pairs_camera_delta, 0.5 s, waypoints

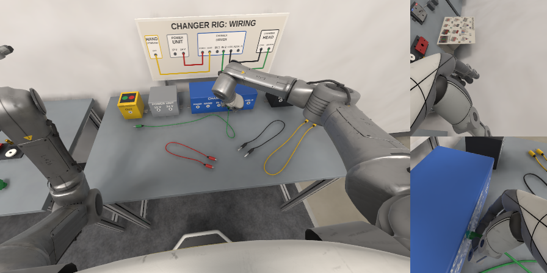R 120 -156 841, -27 19 94, 96 6 26, 0, tips 18 38 122, 19 61 123, 7 49 67, -11 47 60. L -508 -184 372, -6 -83 56, 95 -22 -23, 104, tips 9 10 133, 25 -112 135, 7 -113 135, -11 -113 131. Base. Head -7 53. Camera 627, 0 -60 -80

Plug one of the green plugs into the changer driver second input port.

R: position x=-1 y=-3 z=+1 rotation rx=+0.5 ry=-0.1 rz=+0.0 grip=+5 thumb thumb_x=-1 thumb_y=-5 thumb_z=+0 index index_x=-1 index_y=+5 index_z=+0 middle middle_x=+0 middle_y=+0 middle_z=+0 ring ring_x=+0 ring_y=+1 ring_z=+0 | L: position x=-1 y=+0 z=+0 rotation rx=+0.1 ry=+0.0 rz=+0.0 | base forward=+0 left=+1 turn_left=+0.0
